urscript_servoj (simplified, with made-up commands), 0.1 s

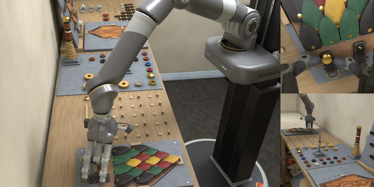R joints -10 58 10 77 -23 51 -48, 700 198 31, 3 4 -100, 55 84 5, 30, tips 0 -27 158, 30 117 163, 0 26 160, -30 117 163. Torso joints 829. Base. Camera 864 953 861, -30 -75 -59, -93 36 2
servoj([-0.1715, 1.0079, 0.1822, 1.3364, -0.4082, 0.8978, -0.8407])
rq_move(205)
set_thumb([0.000, -0.027, 0.158])
set_index([0.030, 0.117, 0.163])
set_middle([0.000, 0.026, 0.160])
set_ring([-0.030, 0.117, 0.163])
set_torso([0.829])
set_base([0.000, 0.000, 0.0000])

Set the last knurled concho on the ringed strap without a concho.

rq_move(202)
set_thumb([0.000, -0.028, 0.158])
set_index([0.030, 0.122, 0.159])
set_middle([0.000, 0.027, 0.160])
set_ring([-0.030, 0.123, 0.158])
set_base([0.000, 0.000, 0.0001])
